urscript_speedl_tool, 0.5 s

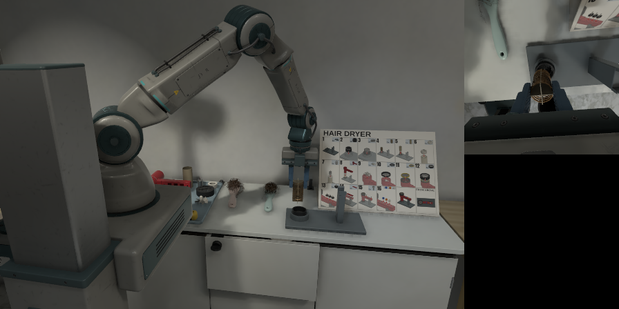R 210 423 991, 0 100 1, 98 0 -19, 35. Base. Camera 557, -1 31 95, 100 2 0

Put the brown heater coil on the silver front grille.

speedl(in_tool([-0.003, 0.010, 0.024, 0.00, 0.00, 0.00]), a=5)
rq_move(189)
set_base([0.000, 0.000, 0.000])
